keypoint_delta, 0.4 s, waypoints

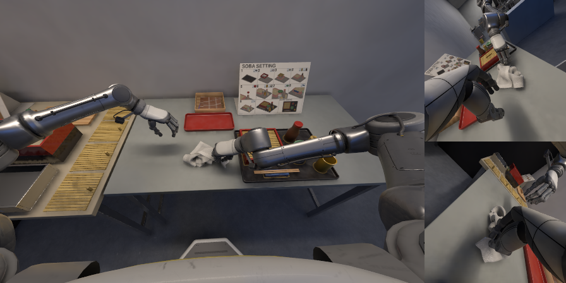R 44 589 380, -4 97 23, -99 -6 11, 1, tips 17 43 133, 25 60 135, 6 60 135, -11 54 131. L -209 497 459, 9 100 1, -99 9 -5, 44, tips 14 -21 134, 25 -81 136, 6 -81 135, -11 -82 131. Base. Head -3 50. Camera 1451, 0 77 64, 100 0 0

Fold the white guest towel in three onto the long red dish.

R500482501495500501504501500t501515495i498489496m500495498r500500500 L500500500t500500500i500501500m500500500r500500500 B500500500 E500500
